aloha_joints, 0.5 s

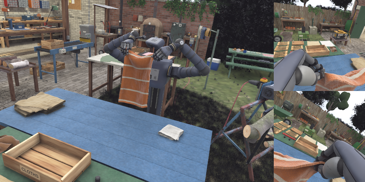R joints 125 34 -68 104 70 -98 70, 505 -103 1288, 43 10 -90, 90 -6 43, 0, tips 15 41 124, 22 51 126, 4 47 126, -13 47 122, -28 49 109. L joints 121 52 -70 101 98 -68 74, 500 120 1301, 15 -71 -69, -98 -3 -18, 0, tips 14 -45 124, 22 -56 127, 4 -42 123, -12 -46 122, -27 -49 109. Torso joints 590. Base. Camera 1919 585 1621, -86 -35 -38, -41 91 9
[2.117, 0.911, -1.214, 1.767, 1.714, -1.193, 1.299, 0.00, 0.014, -0.045, 0.124, 0.022, -0.056, 0.127, 0.004, -0.042, 0.123, -0.012, -0.046, 0.122, -0.027, -0.049, 0.109, 2.175, 0.601, -1.184, 1.815, 1.222, -1.711, 1.217, 0.00, 0.015, 0.041, 0.124, 0.022, 0.051, 0.126, 0.004, 0.047, 0.126, -0.013, 0.047, 0.122, -0.028, 0.049, 0.109, 0.590, 0.000, 0.000, 0.000]

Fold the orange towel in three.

[2.084, 1.048, -1.165, 1.984, 1.751, -1.133, 1.421, 0.00, 0.021, -0.084, 0.099, 0.019, -0.026, 0.113, 0.005, -0.035, 0.119, -0.012, -0.046, 0.122, -0.027, -0.049, 0.109, 2.291, 0.625, -1.217, 1.932, 1.348, -1.784, 1.224, 0.00, 0.021, 0.081, 0.099, 0.018, 0.024, 0.112, 0.005, 0.034, 0.118, -0.013, 0.047, 0.122, -0.027, 0.049, 0.109, 0.590, 0.000, 0.000, 0.000]
